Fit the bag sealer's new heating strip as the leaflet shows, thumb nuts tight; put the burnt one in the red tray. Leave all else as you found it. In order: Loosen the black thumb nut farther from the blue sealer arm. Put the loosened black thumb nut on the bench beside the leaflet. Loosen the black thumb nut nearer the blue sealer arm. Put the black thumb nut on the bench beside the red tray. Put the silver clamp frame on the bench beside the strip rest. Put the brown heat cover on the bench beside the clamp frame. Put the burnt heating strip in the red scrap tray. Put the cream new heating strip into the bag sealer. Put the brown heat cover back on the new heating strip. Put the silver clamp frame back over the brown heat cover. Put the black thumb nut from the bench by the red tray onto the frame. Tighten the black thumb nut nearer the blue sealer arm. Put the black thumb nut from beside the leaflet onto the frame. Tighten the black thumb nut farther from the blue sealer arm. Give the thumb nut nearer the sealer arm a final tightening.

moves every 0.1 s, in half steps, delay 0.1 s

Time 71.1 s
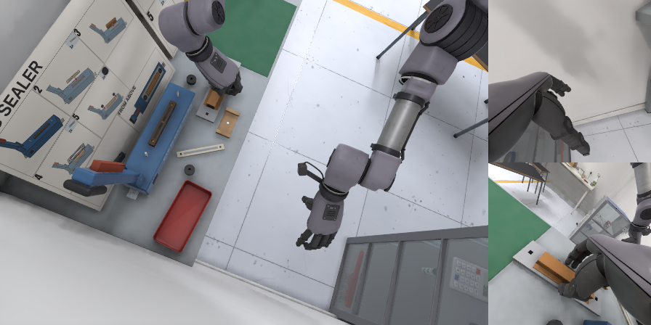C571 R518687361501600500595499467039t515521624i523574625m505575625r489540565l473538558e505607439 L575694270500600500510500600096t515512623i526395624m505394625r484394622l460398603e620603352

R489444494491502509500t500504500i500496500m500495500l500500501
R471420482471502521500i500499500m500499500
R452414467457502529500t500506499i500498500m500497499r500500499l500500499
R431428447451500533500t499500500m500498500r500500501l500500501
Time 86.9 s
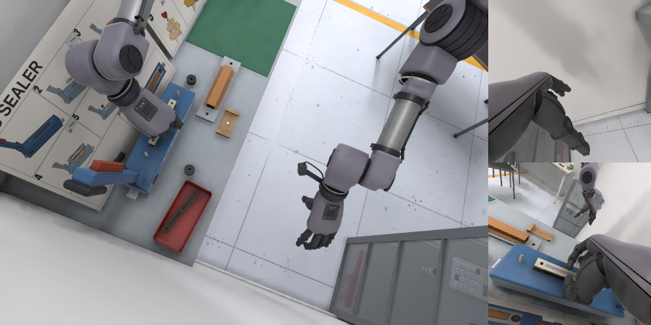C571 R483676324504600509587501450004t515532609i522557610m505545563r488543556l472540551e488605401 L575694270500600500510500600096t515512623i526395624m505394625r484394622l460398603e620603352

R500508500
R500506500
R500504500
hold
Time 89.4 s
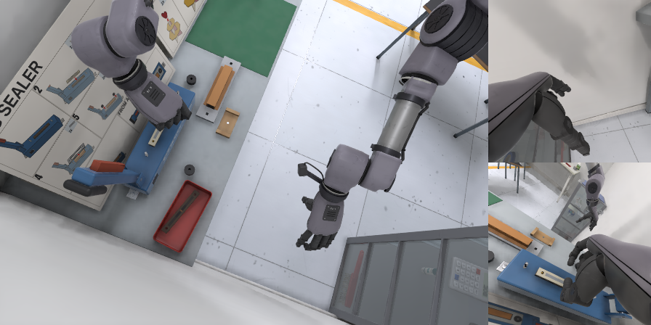C571 R485668327498600501589502454013t515527609i523565609m505544574r489540566l473538559e483601411 L575694270500600500510500600096t515512623i526395624m505394625r484394622l460398603e620603352

R537494536479486509500
R520502518
R504500505497498501500
R498500499
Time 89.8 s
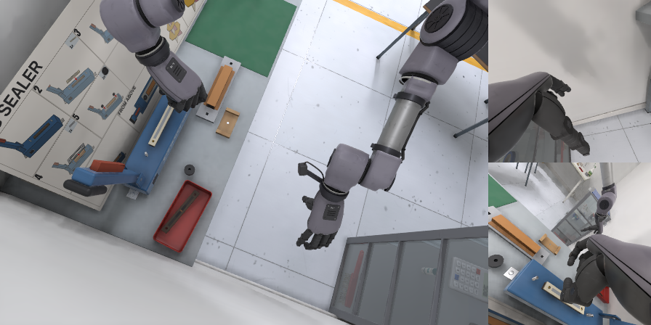C571 R493665335491599486593503464013t515527609i523565609m505544574r489540566l473538559e480596425 L575694270500600500510500600096t515512623i526395624m505394625r484394622l460398603e620603352

hold
Rt500500501i500502502m500500501
Rt500494508i501510511m500501512
Rt500480515i502524516m500512533
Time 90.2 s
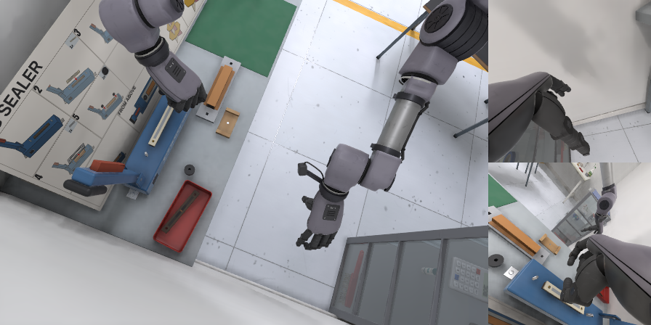C571 R492665334491599486593503464013t515527609i523566611m505544575r489540566l473538559e480596425 L575694270500600500510500600096t515512623i526395624m505394625r484394622l460398603e620603352

Rt500469514i503533512m500541547
Rt500468506i502528504m500555537
Ri501514500m500549518
Rt500490498i501506499m500529503
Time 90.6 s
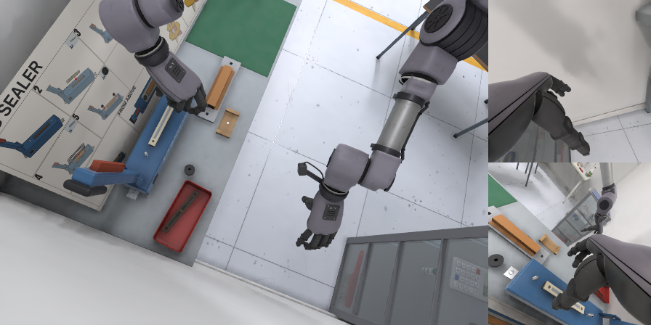C571 R492665334491599486593503464087t515494624i526603625m505588625r489540566l473538559e480596425 L575694270500600500510500600096t515512623i526395624m505394625r484394622l460398603e620603352

hold
hold
hold
hold
R515502519495500502500t500502501i499495501m500498500
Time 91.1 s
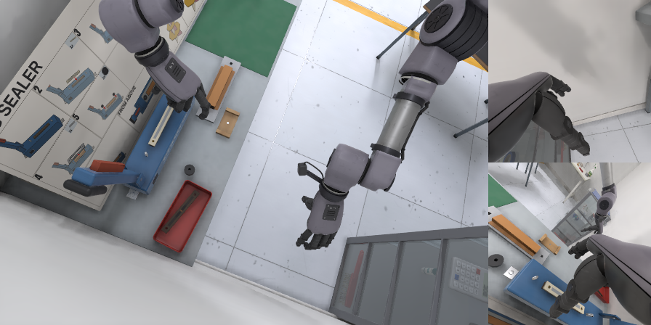C571 R492665334491599486593503464096t515488623i526606624m505607626r489540566l473538559e480596425 L575694270500600500510500600096t515512623i526395624m505394625r484394622l460398603e620603352

R533504540489500503500t500505501i499491501m500494499
R554508568481500506500t500509502i499489501m500491500
R568512580474500506500t500511501i499490500m500489500
R576518586478500504500t500512501i499490500m500489501
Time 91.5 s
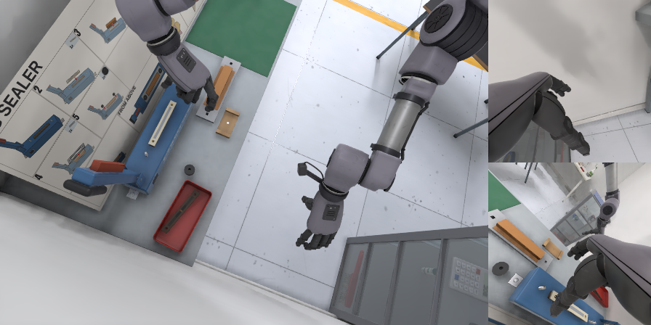C571 R498665341489597479593503464092t515492624i525597625m505601625r489540566l473538559e480593435 L575694270500600500510500600096t515512623i526395624m505394625r484394622l460398603e620603352

R576524586487500502500i499489500m500489500
R569538578495500502500t500504499i499489500m500489500
R559548568t500501498i499489500m500489500
R539550546t500504499i499489500m500489500
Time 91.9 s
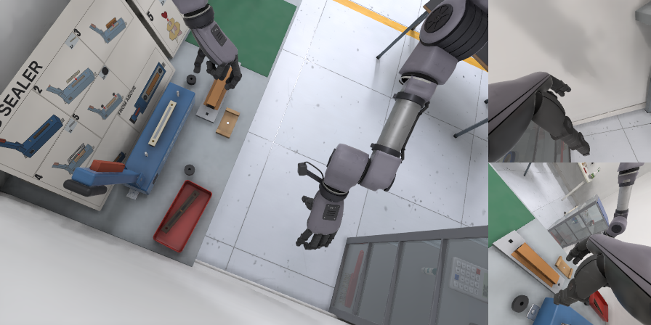C571 R512669356486594469593502463068t515504626i524585625m505589626r489540566l473538559e495593454 L575694270500600500510500600096t515512623i526395624m505394625r484394622l460398603e620603352

R521544525t500508500i500495500m500489500
R506526506t500510500i500496500m500495500
Rt500511500i500498500m500495500
Rt500511500m500498500
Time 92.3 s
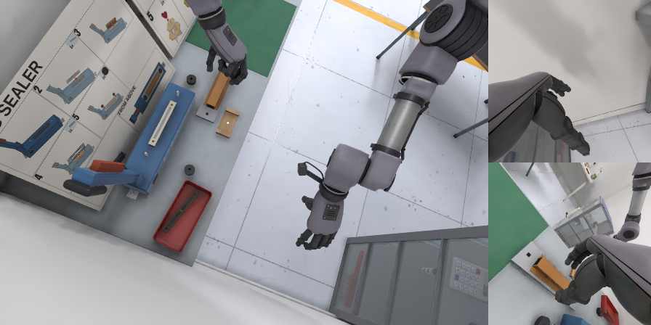C571 R519679364486594468593502463049t515511625i523574626m505575626r489540566l473538559e507597458 L575694270500600500510500600096t515512623i526395624m505394625r484394622l460398603e620603352

Rt500502499i500497499m500496499
R498500499503500499500t500500499i500499500m500499500
R496502491513500493500t500501500
R492506485526500489500t500504500i500499500m500499500
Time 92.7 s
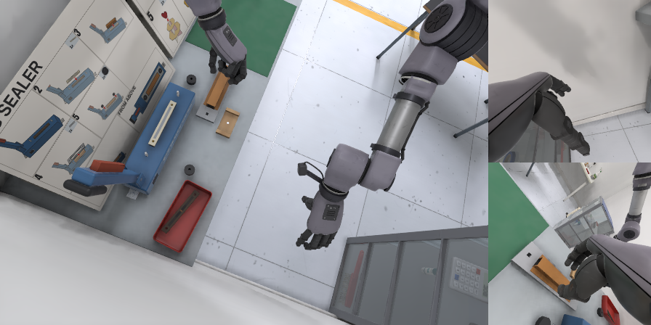C571 R519679364486594469593502463038t515518624i523571625m505571625r489540566l473538559e507597458 L575694270500600500510500600096t515512623i526395624m505394625r484394622l460398603e620603352

R489516478541500483500t501509499i500496499m500496499r500500498l500500499
R491530479546500482500t500501500i500499500m500499500r500500501l500500501
R494536486534498484500t500502500i500497500m500497500
R499534493515498492500t499502501i500497501m500496501l500500501
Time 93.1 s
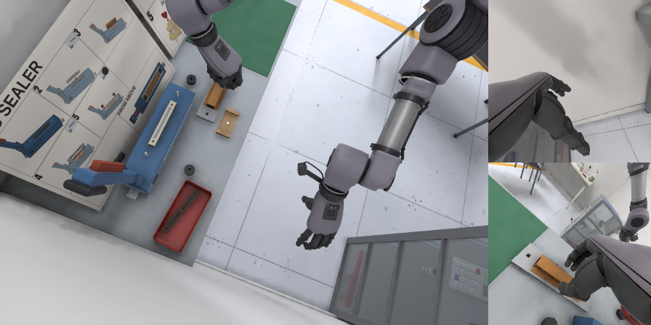C571 R517682362496600493593501464030t516524624i522569625m505569625r489540565l473538559e503604445 L575694270500600500510500600096t515512623i526395624m505394625r484394622l460398603e620603352

R499522502505500498500i500496500m500495500
Rt500504500i500495500m500495500
Rt500505500i500495500m500494500
Rt500505500
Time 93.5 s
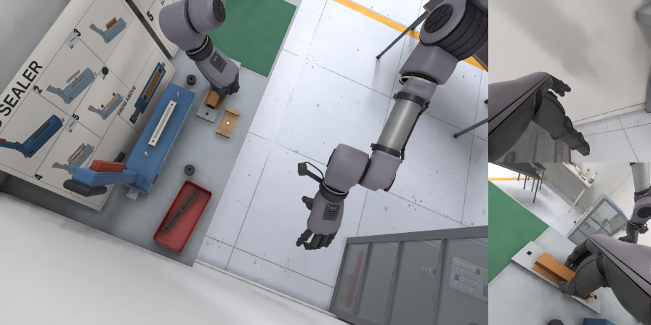C571 R517687361500600500593500464025t515526624i522566625m505565625r489540566l473538560e504607440 L575694270500600500510500600096t515512623i526395624m505394625r484394622l460398603e620603352

Rt500499500i500495500m500500499
Rt501505499i500499500m500498499r500500499
Rt501510497i500496498m500495498r500500497l500500498
Rt501516496i500494498m500492498
R500498500m500493497r500500497l500500497
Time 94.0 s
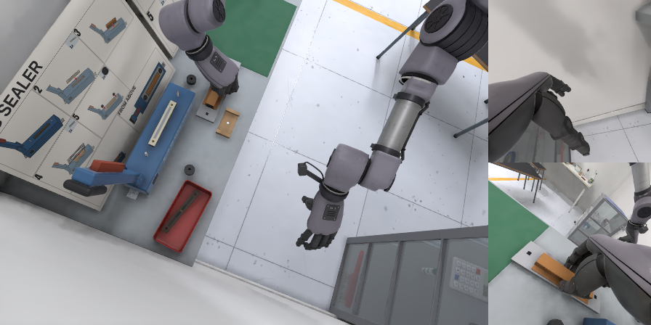C571 R517687361500600500593500464021t515527624i522563626m505563625r489540565l473538559e504607440 L575694270500600500510500600096t515512623i526395624m505394625r484394622l460398603e620603352

R498478499t501515496i499493498m500492497r500500497
R495454493l500500498
R475432475r500500497l500500498
R455422453r500500497l500500498
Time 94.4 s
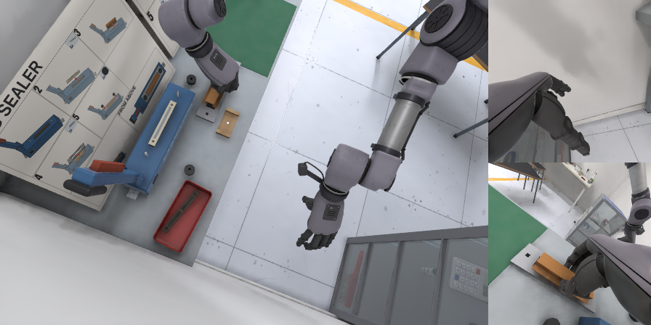C571 R517682361500600500593500464019t515528624i522562625m505562625r489540561l473538556e502605441 L575694270500600500510500600096t515512623i526395624m505394625r484394622l460398603e620603352

R433428430
R424448418r500501497l500501498
R419468414
R420482412
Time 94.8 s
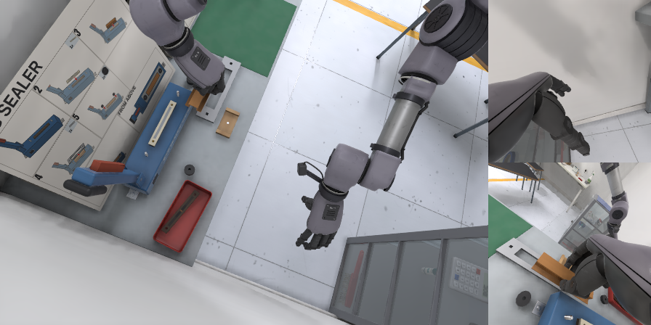C571 R507670350500600500593500464019t515528624i522562625m505562625r489540559l473538554e485598431 L575694270500600500510500600096t515512623i526395624m505394625r484394622l460398603e620603352

R417494410r500501499l500501498
R422506417
R441520437
R467528464
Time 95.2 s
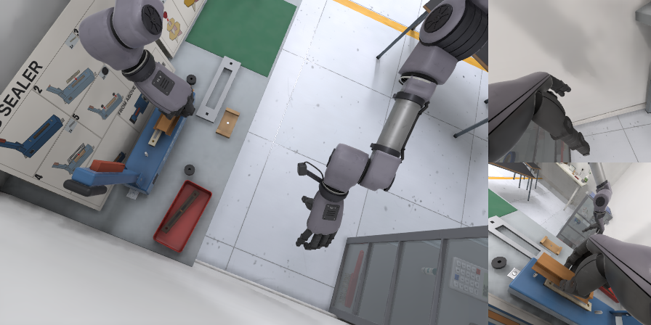C571 R488667331501600500593499464019t515528624i522562625m505562625r488542556l472539552e482600412 L575694270500600500510500600096t515512623i526395624m505394625r484394622l460398603e620603352

R487522486
hold
hold
hold
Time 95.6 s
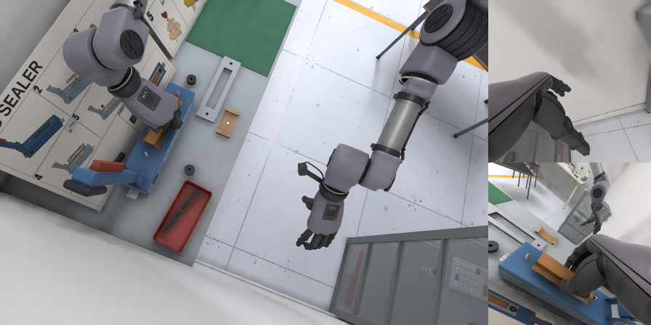C571 R483671326500600500593500464019t515528624i522562625m505562625r488542556l472539551e484602405 L575694270500600500510500600096t515512623i526395624m505394625r484394622l460398603e620603352

R500504500500496500500
R500506500
R501504498500496500500
R500504500
